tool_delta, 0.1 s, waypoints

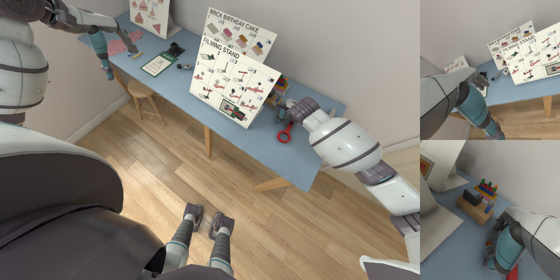R 388 666 440, -7 100 4, 54 0 84, 12, tips 24 36 133, 26 81 135, 8 54 93. L -306 331 448, 0 100 0, -31 0 -95, 119, tips 21 14 152, 30 -130 154, 6 -130 154. Base. Camera 678, 0 91 41, 100 0 0

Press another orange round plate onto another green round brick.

R499500507500500500501t500500500i500500500m500500500 L500500499 B500500500
